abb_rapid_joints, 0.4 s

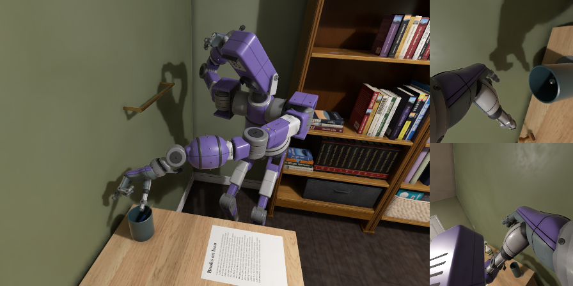R joints 112 132 24 132 133 -69 106, 172 -176 619, 74 58 -34, 67 -65 37, 96, tips 15 -12 123, 21 106 124, 4 106 125, -13 107 122. L joints 118 -14 -87 36 63 -31 -39, 742 -195 192, 77 9 -63, -13 99 -1, 69, tips 15 9 123, 16 -104 123, 6 -46 84, -10 -40 71. Torso joints 328. Camera 1082 309 752, -76 -41 -51, -50 87 4
T_ROB_R: MoveAbsJ [112.2,131.8,23.6,131.6,132.6,-68.6,105.9], vmax, fine, tool0;
T_ROB_R: g_MoveTo 96.0;
T_ROB_R: Set_thumb [14.9,-12.1,123.1];
T_ROB_R: Set_index [21.1,105.7,124.2];
T_ROB_R: Set_middle [3.9,106.3,125.3];
T_ROB_R: Set_ring [-12.5,106.7,121.6];
T_ROB_L: MoveAbsJ [118.1,-13.6,-87.4,35.7,63.0,-30.6,-39.0], vmax, fine, tool0;
T_ROB_L: g_MoveTo 68.9;
T_ROB_L: Set_thumb [15.3,9.0,123.5];
T_ROB_L: Set_index [16.0,-104.2,122.9];
T_ROB_L: Set_middle [5.9,-45.8,84.4];
T_ROB_L: Set_ring [-10.4,-39.8,70.9];
Set_torso [328.1];

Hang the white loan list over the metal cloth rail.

T_ROB_R: Set_thumb [14.9,-12.0,123.1];
T_ROB_L: g_MoveTo 96.0;
T_ROB_L: Set_thumb [14.6,36.0,107.2];
T_ROB_L: Set_index [21.1,-129.6,107.0];
T_ROB_L: Set_middle [3.9,-129.0,108.6];
T_ROB_L: Set_ring [-12.6,-130.0,105.4];
